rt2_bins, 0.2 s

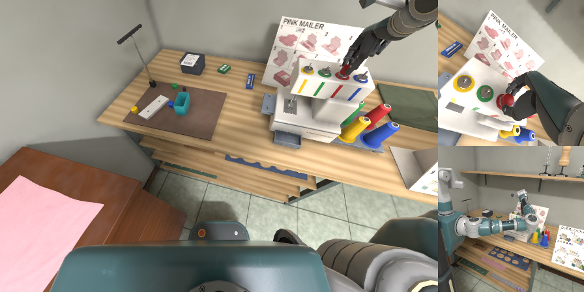R 570 -413 280, 1 0 -100, 93 -36 1, 27, tips 15 23 124, 24 65 126, 7 66 126, -10 40 59, -22 41 53. Base. Head 0 59. Camera 121 -6 542, 52 0 -86, 0 -100 0

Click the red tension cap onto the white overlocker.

0 128 128 137 128 128 128 173 128 126 128 128 129 128 128 129 128 128 128 128 128 128 128 128 128 128 128 128
